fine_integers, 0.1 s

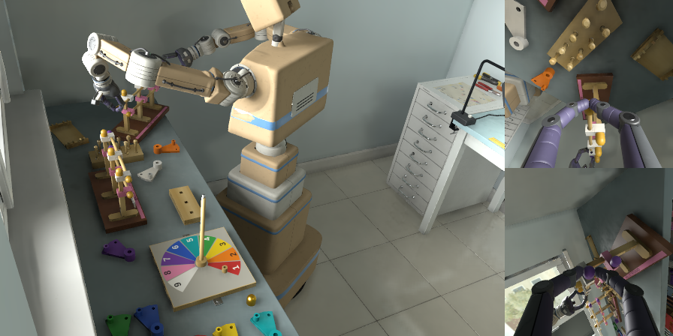R 560 59 184, 38 84 -38, -47 -17 -86, 15, tips 0 -16 146, 0 16 146. L 438 424 189, 13 -39 -91, 94 33 0, 0, tips 0 7 145, 0 -6 146. Base. Camera -777 1424 1051, 42 -70 -58, -82 -57 9
55990,5860,18353,-18056,7571,-343,1456,0,-1552,14629,0,1564,14630,43842,42385,18857,16056,22663,-3449,0,0,737,14548,0,-598,14612,0,0,0

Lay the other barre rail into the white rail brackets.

55985,5877,18318,-18049,7568,-342,54,0,-1321,14501,0,1260,14525,44588,40242,18889,16031,22625,-3481,0,0,487,14435,0,-185,14405,-14,2,3
